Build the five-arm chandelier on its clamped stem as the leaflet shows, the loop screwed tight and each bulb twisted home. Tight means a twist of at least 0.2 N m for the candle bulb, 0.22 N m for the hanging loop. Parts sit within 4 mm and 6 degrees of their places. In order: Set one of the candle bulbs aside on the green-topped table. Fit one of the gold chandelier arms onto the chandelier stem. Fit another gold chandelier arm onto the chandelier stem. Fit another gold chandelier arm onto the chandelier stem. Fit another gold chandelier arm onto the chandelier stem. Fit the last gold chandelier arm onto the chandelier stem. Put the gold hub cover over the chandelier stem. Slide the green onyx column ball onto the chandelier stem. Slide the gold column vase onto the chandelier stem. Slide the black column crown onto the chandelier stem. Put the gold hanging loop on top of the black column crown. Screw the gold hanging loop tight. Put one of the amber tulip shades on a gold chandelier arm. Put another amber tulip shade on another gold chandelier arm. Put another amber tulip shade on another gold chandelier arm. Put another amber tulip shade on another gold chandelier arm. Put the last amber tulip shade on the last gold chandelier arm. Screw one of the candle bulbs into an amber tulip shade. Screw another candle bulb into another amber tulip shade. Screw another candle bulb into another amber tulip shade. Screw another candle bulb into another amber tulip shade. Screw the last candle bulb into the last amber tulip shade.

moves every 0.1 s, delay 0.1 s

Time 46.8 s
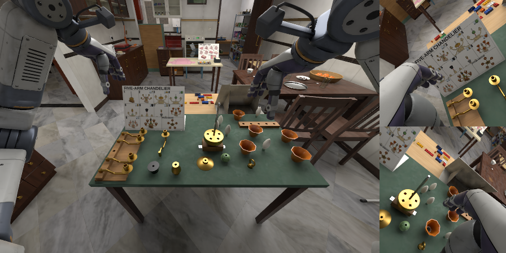C539 R549541326500600500499500600096t515488623i521606624m504606625r487607622l472604602e617540293 L437540356500600500501500400096t515512623i521394624m504394625r487393622l472396602e392553299 E500540

hold
L494505499500499500500e490500492
L485512498501498500500e478500481
L471523495502497500500e464501466
L458533493503495500500e456506453
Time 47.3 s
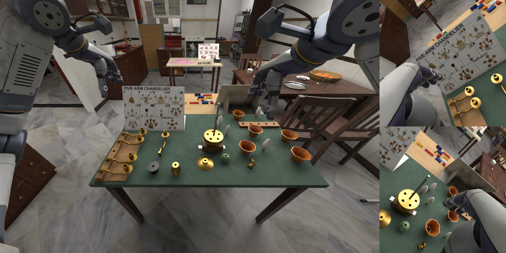C539 R549542326500600500499500600096t515488623i521606624m504606625r487607622l472604602e617540292 L432543355499600501502501400096t515512623i521394624m504394625r487393622l472396602e388553296 E500540

L451539492503494500500e459513449
L450541493503494500500e465517448
L452541493503494500500e471517449
L453540493503494500500e476512449
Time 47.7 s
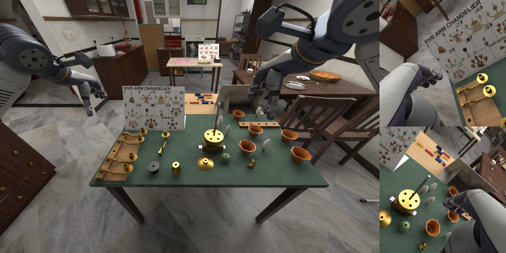C539 R549541326500600500499500600096t515488623i521606624m504606625r487607622l472604602e617540293 L410562352499600506512506401096t515512623i521394624m504394625r487393622l472396602e369559270 E500540

L458535493503495500500e481507453
L467525495502496500500
L480516497
L492506499501499500500
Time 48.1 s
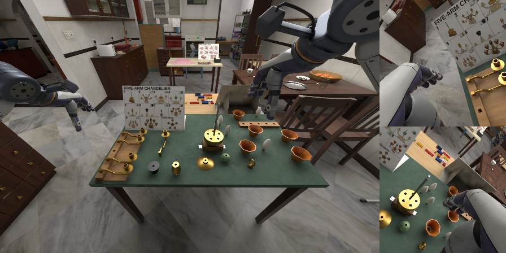C539 R549541326500600500499500600096t515488623i521606624m504606625r487607622l472604602e617540293 L397573350499600508517508402096t515512623i521394624m504394625r487393622l472396602e364561257 E500540

hold
L501500500
hold
R500498500 L500498500
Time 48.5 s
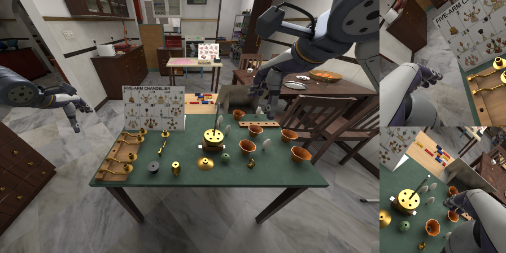C539 R549541326500600500499500600096t515488623i521606624m504606625r487607622l472604602e617540293 L396573350499600509518509402096t515512623i521394624m504394625r487393622l472396602e363560254 E500540

R500492500e500492500 L500492500e500492501
R500484500e500483500 L500483501e500484501
R500476500e499477500 L500476500e501478501
R500475499e498478501 L500475499e501480503
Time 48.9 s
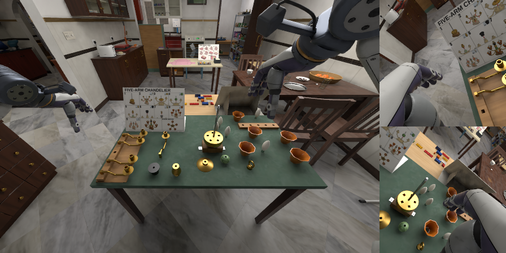C539 R549540326500600500499500600096t515488623i521606624m504606625r487607622l472604602e617539293 L396572350499600509518509402096t515512623i521394624m504394625r487393622l472396602e363560255 E500540

R500479500e499481501 L500479500e501482502
R500481501e500480500 L500481501e500480501
R500481501e501480500 L500481500e500479500
R500479499e500478500 L500478499e500478500
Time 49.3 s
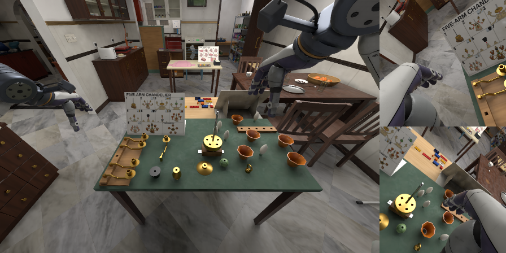C539 R549539326500600500499500600096t515488623i521606624m504606625r487607622l472604602e616540293 L396572350499600509518509402096t515512623i521394624m504394625r487393622l472396602e363561255 E500540

R500477499e500477500 L501477499e500477500
R500478500e500478500 L500478500e500477500
R500483500e501481499 L500484501e499478498
R500491500e502488499 L500491501e499484498
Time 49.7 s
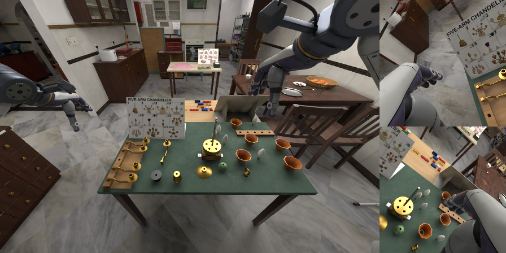C539 R549540326500600500499500600096t515488623i521606624m504606625r487607622l472604602e617539293 L396572350499600509518509402096t515512623i521394624m504394625r487393622l472396602e363560255 E500540

R500497500
hold
hold
hold
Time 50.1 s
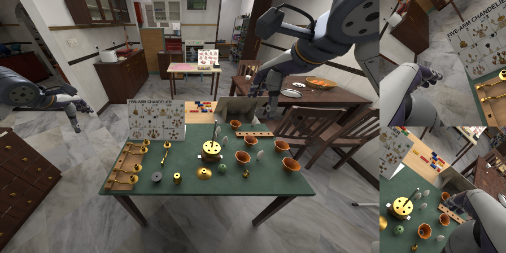C539 R549541326500600500499500600096t515488623i521606624m504606625r487607622l472604602e617540293 L396574350499600509518509402096t515512623i521394624m504394625r487393622l472396602e363560254 E500540

hold
B500500505
B500500518
B500500535
B500500550
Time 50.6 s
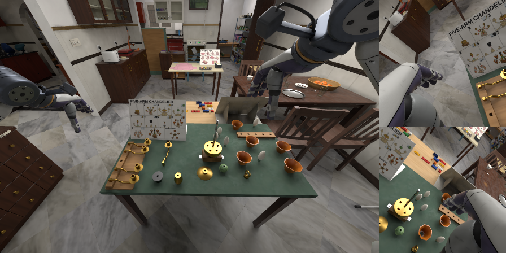C539 R549541326500600500499500600096t515488623i521606624m504606625r487607622l472604602e615540295 L396573350498600509518509402096t515512623i521394624m504394625r487393622l472396602e362560252 E500540

B500500561
B500500565
B500500564
B500500559
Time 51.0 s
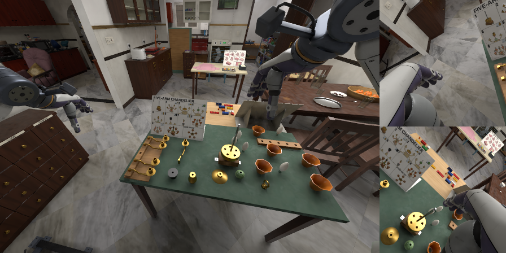C539 R549541326500600500499500600096t515488623i521606624m504606625r487607622l472604602e615540295 L396574350499600509518509402096t515512623i521394624m504394625r487393622l472396602e362560251 E500540

B500500548
B500500532
B500500515
hold
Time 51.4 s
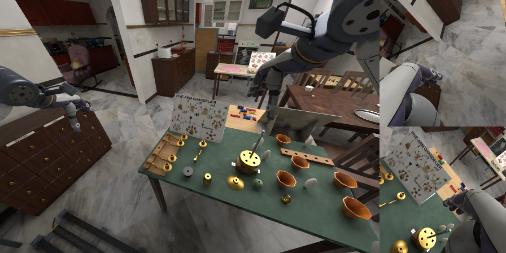C539 R549541326500600500499500600096t515488623i521606624m504606625r487607622l472604602e617540293 L396573350499600509518509402096t515512623i521394624m504394625r487393622l472396602e363560254 E500540

hold
hold
hold
hold
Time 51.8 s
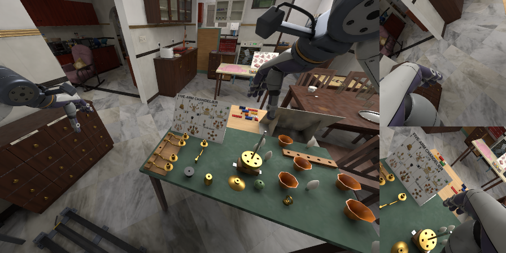C539 R549541326500600500499500600096t515488623i521606624m504606625r487607622l472604602e617540293 L396573350498600509518509402096t515512623i521394624m504394625r487393622l472396602e363560254 E500540

hold
Ri501500500r500495501
Rm501500500r500472499l501485506
Ri502500500m502500500r501440477l505454502
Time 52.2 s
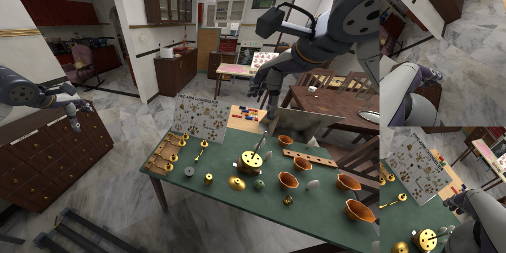C539 R549541326500600500499500600096t515488623i522605624m504606625r487603622l472604603e617540293 L396573350499600509518509402096t515512623i521394624m504394625r487393622l472396602e363560255 E500540

Rr502443452l507438477
Rr505469448l506455454
Rr502494470l504484459
Rr500499493l500499480
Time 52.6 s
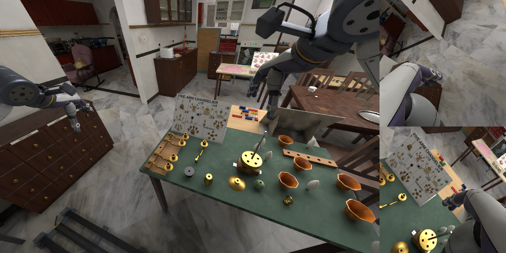C539 R549541326500600500499500600096t515488623i523606624m506606625r490540572l478538572e617540293 L396573350499600509518509402096t515512623i521394624m504394625r487393622l472396602e363560255 E500540

Rr500500498l501500497
R504503500t500509501i500488501m500491500r500500498l501500497
R513510500500499500500t500512501i500485501m500488500e515505485
R526519501500497500500t500514501i501487500m500488500l500501498
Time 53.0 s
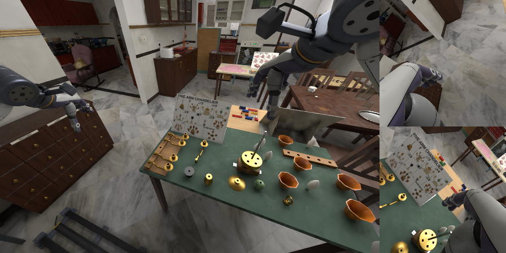C539 R549542326500600500499500600096t515490624i523602625m506604625r490540567l479538562e617541292 L396573350499600509518509402096t515512623i521394624m504394625r487393622l472396602e363560255 E500540

R540530501500495500500t500512500i501489500m500488500
R549537501500495500500t500513500i500490500m500488500
R552539501500495500500t500505500i500495500m500489500
R552539501500494500500t500504500i500496500m500495500
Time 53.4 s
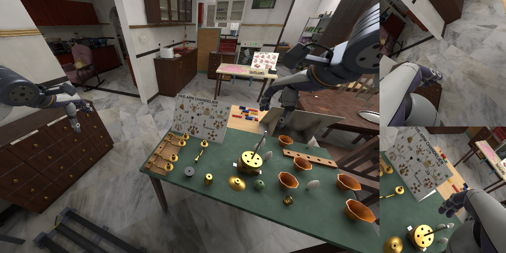C539 R564553326500600500494500600063t515507624i524584625m506587625r490540567l479539560e631550276 L396573350499600509518509402096t515512623i521394624m504394625r487393622l472396602e363560254 E500540

R550538500500494500500t500501500i500499500m501500500
R550538500500495500500t500506500i500496500m500499500r500500498l500500499
R551538501501495500500t500501500i500499500m500499500r500500499l501500500
R550538502501495500500t500505500i500497500m500495500l500500499
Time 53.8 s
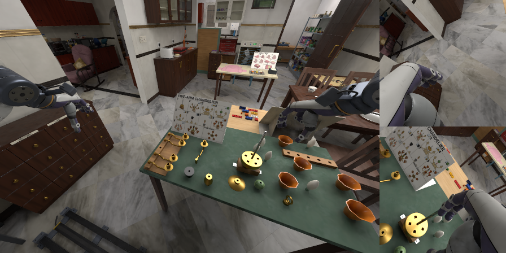C539 R589572327500600499484501599053t515513624i524580625m506582625r490540566l479539559e642553241 L396573350499600509518509402096t515512623i521394624m504394625r487393622l472396602e363560255 E500540

R549539504500495500500t499500500i500501500m500499500r500500501l500500501
R545539508500495500500t500499500
R538539514501494500500t500499500
R529539520501494500500
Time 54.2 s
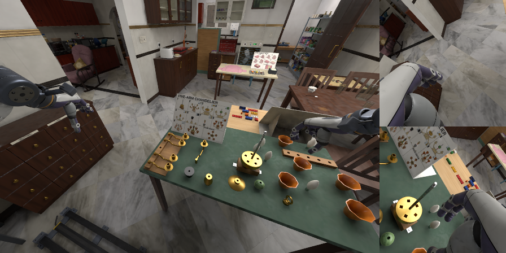C539 R606586329500600499477501597051t515514624i524580625m506580625r490540566l479539560e642549230 L396573350499600509518509402096t515512623i521394624m504394625r487393622l472396602e363560255 E500540

R520540527500495500500
R511539535500495500500
R503540543500495500500
R498539547500495500500
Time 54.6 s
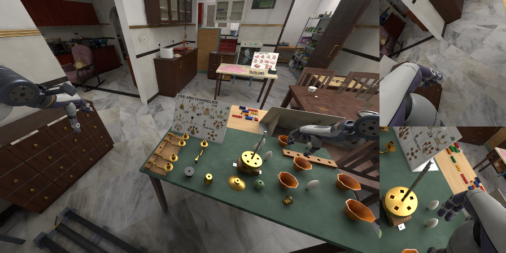C539 R616605342500600500468500595052t515513624i524580625m506580625r490540566l479539560e642556242 L396573350498600509518509402096t515512623i521394624m504394625r487393622l472396602e363560255 E500540

R494540549501494499500e489527551
R493539550501494499500e485525551
R492538552501495500500e480525552
R492538551500495500500
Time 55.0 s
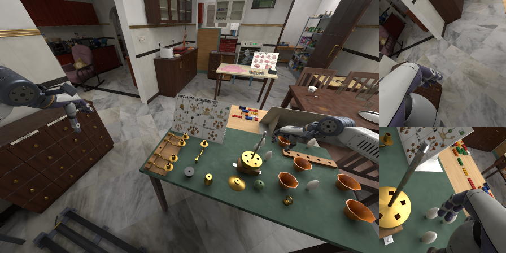C539 R614620360500600500461500592052t515513624i524580625m506580625r490540566l479539560e638565258 L396573350498600509518509402096t515512623i521394624m504394625r487393622l472396602e363560255 E500540

R492539552500494499500
R493536547501495499500
R493528537501496500500
R495518524
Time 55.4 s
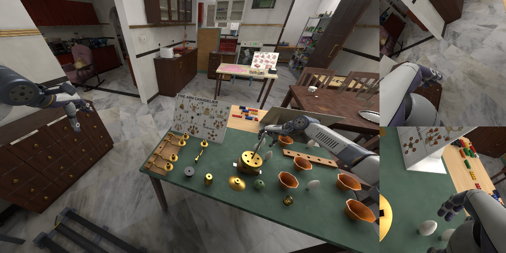C539 R611638382500600499454501589052t515513624i524580625m506580625r490540566l479539560e622578284 L396573350498600509518509402096t515512623i521394624m504394625r487393622l472396602e363560254 E500540

R497507512
hold
hold
hold
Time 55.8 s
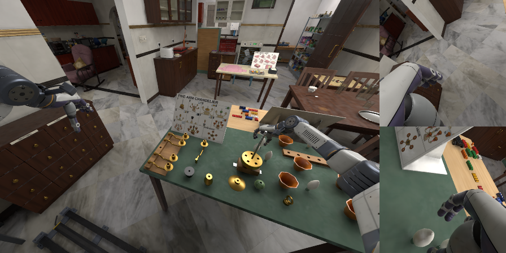C539 R611641387500600500453500588052t515513624i524580625m506580625r490540566l479539560e618579287 L396573350499600509518509402096t515512623i521394624m504394625r487393622l472396602e363560255 E500540

R500506500
R500513500
R500522500
R501527501
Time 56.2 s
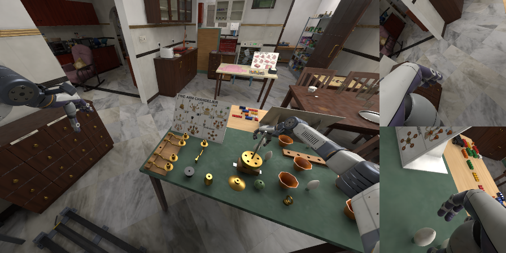C539 R611644387500600500453500588052t515513624i524580625m506580625r490540566l479539560e617581288 L396573350499600509518509402096t515512623i521394624m504394625r487393622l472396602e363560255 E500540

R501529500
R500526500
R500520500
R500513500
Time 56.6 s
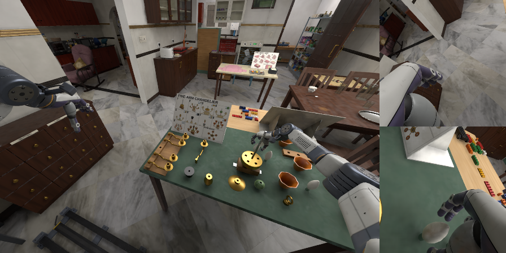C539 R611656387500600500453500588052t515513624i524580625m506580625r490540566l479539560e612586290 L396573350499600509518509402096t515512623i521394624m504394625r487393622l472396602e363560255 E500540

R500506500
hold
hold
Rt500506500i500494500m500494500
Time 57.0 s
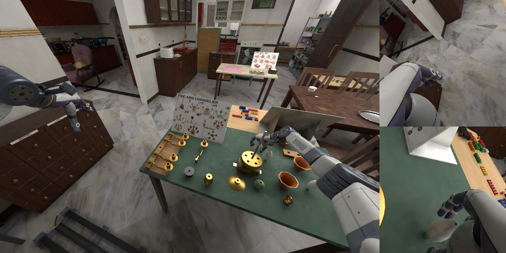C539 R611658387500600500453500588052t515513624i524580625m506580625r490540566l479539560e611587291 L396573350499600509518509402096t515512623i521394624m504394625r487393622l472396602e363560255 E500540

R500500500t500512500i500488500m500488500
Rt500512500i500488500m500488500
Rt500510500i500494500
Rt500500499i500497500m500495500
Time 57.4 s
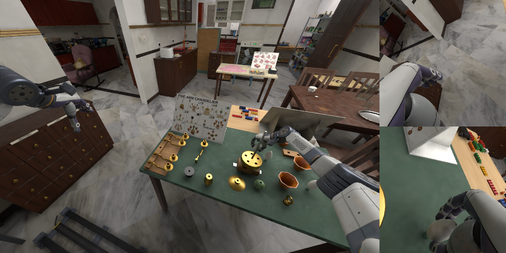C539 R611658387500600500453500588030t515524625i524569626m506569626r490540566l479539560e611587291 L396573350499600509518509402096t515512623i521394624m504394625r487393622l472396602e363560255 E500540

Rt500503499i499497499m500498499r500500499l500500499
Rt501509498i499494499m500496498r500500497l500500497
Rt501516496i499494498m500495497l501500497
Rm500495498r500500497
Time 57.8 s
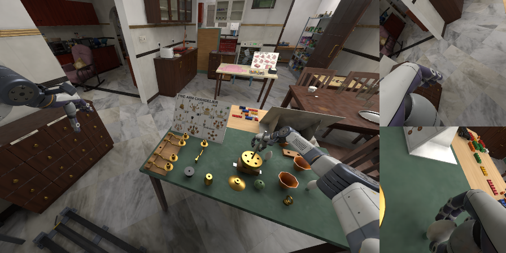C539 R611658387500600500453500588028t515524624i524568625m506567625r490540564l479539558e611587291 L396573350499600509518509402096t515512623i521394624m504394625r487393622l472396602e363560255 E500540

Ri499492498m500494498r500500497l501501497
Rm500493498r500500497
R500497500r500500497l500500498
R500494500r500500497l500500498
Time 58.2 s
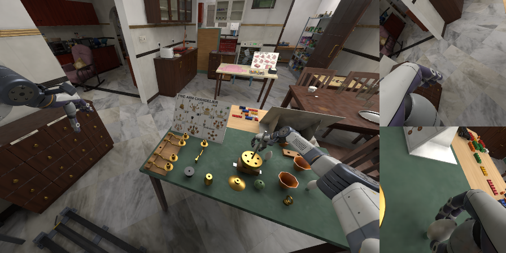C539 R611658387500600500453500588028t515525624i524568625m506567625r491540561l479540555e611587291 L396573350499600509518509402096t515512623i521394624m504394625r487393622l472396602e363560255 E500540

R500487500
R500481500t502514497r500501498l500501498e510488496
R500481500
R500485500
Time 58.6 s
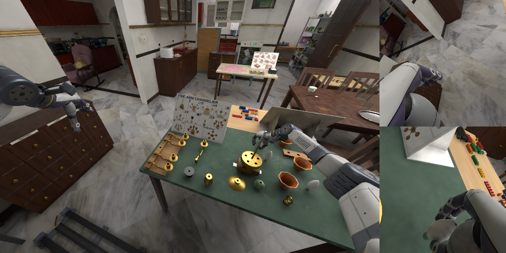C539 R611652387500600500453500588028t515525624i524568625m506567625r491540558l479541553e614585289 L396573350499600509518509402096t515512623i521394624m504394625r487393622l472396602e363560255 E500540

R499493500500499500500r499501499l500501499
hold
hold
Rr500501499l500500499
R500498499
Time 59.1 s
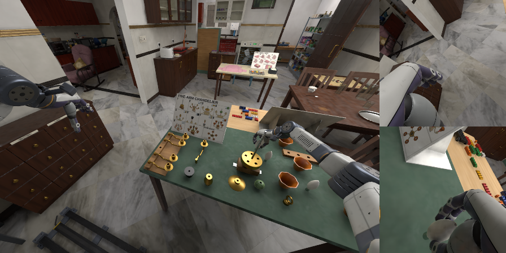C539 R611650387500600500452500588028t515524624i524568625m506567625r490541557l478542551e615583289 L396573350499600509518509402096t515512623i521394624m504394625r487393622l472396602e363560254 E500540

R502490494500498500500
R506480487500494500500
R510466479500490500500
R512457472500487500500
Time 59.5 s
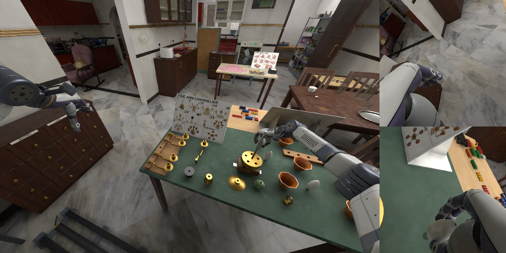C539 R612644383500600500447500585028t515524624i524568625m506567625r490542556l478542551e621579284 L396573350499600509518509402096t515512623i521394624m504394625r487393622l472396602e363560254 E500540

R514456466500486500500
R515461462499486500500
R517470458499486501500
R519479455499485501500e520483468
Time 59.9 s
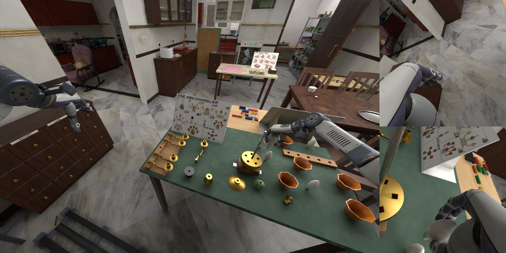C539 R618626369501600500432501573028t515524624i524568625m506567625r490542556l478542551e631572271 L396573350499600509518509402096t515512623i521394624m504394625r487393622l472396602e363560255 E500540

R521488449500485501500
R522495447500485501500
R523499444499485500500
R524500443499485500500
